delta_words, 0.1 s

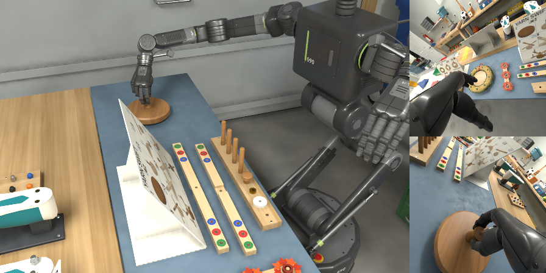R -232 780 1366, 1 100 0, -15 0 -99, 22, tips 15 28 124, 23 64 125, 6 65 124, -10 40 64, -21 39 58. L 360 468 652, 0 100 0, 70 0 71, 96, tips 15 12 123, 21 -106 124, 4 -106 125, -13 -107 122, -28 -104 102. Base. Camera 852, 0 58 82, 100 0 0

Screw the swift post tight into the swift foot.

R right 0 cw 21 close 15t501512497i499496499m500496499r500500497l501501498 L right 1 up 1 away 1 B500500500
